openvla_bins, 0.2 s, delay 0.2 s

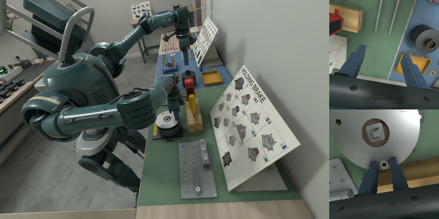R 62 32 808, 20 74 64, 3 -66 75, 22. L 112 -262 848, 20 74 64, 2 -66 75, 62. Base. Camera 637, -20 -74 -64

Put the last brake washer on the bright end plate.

119 130 117 128 128 128 50 128 128 128 128 128 128 145 128 128 128
